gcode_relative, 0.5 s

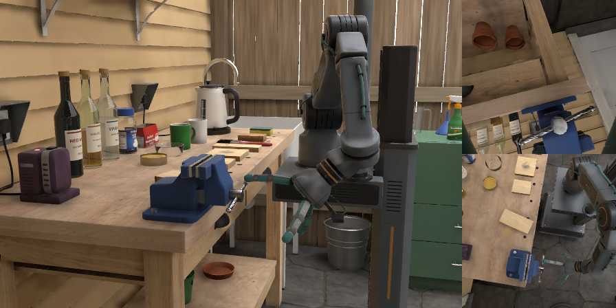R 108 547 870, 73 16 -67, 36 74 56, 142, tips 0 -108 127, 96 55 129, -96 55 129. Camera -100 1651 1240, 26 -95 -19, -96 -27 -1

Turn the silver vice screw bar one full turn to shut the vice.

G91 G1 X12.6 Y-10.2 Z-30.5 A-0.8 B1.3 C-0.4 S142.1
